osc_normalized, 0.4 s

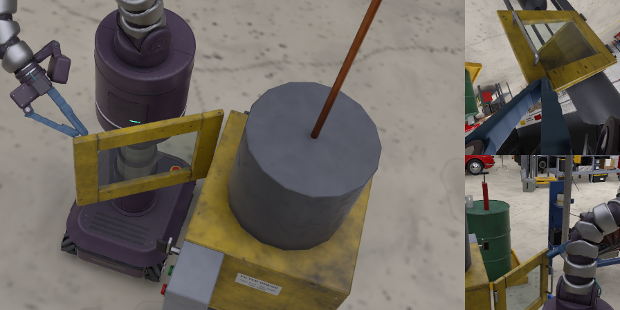R 400 -34 1166, 29 79 -54, -80 51 31, 0. Camera 1294 375 2632, -56 -2 -83, -27 95 16

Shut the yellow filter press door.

[0.365, 0.431, -0.003, -0.004, -0.126, 0.082, 0.99]
